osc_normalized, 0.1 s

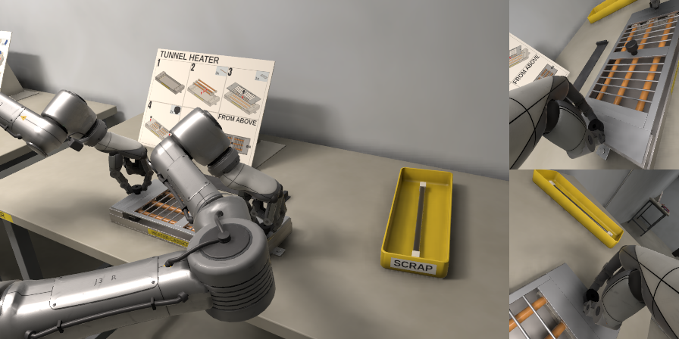R 618 -420 53, 0 0 -100, 28 -96 0, 6, tips 16 37 133, 18 70 134, 7 48 68, -11 46 60. L 637 -64 52, 0 1 -100, -76 65 1, 5, tips 17 -39 133, 16 -72 134, 7 -48 68, -11 -47 60. Base. Camera -97 -836 605, 76 46 -46, 48 -87 -6

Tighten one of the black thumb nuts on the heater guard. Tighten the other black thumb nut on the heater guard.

[-0.003, -0.006, 0.000, 0.003, 0.012, -0.096, 1.00, 0.000, 0.000, 0.000, 0.000, 0.000, 0.000, 0.000, 0.000, 0.000, 0.000, 0.000, 0.000, 0.000, 0.000, 0.000, 0.009, -0.002, -0.105, 1.00, 0.000, 0.000, 0.000, 0.000, 0.000, 0.000, 0.000, 0.000, 0.000, 0.000, 0.000, 0.000, 0.000, 0.000, 0.000]
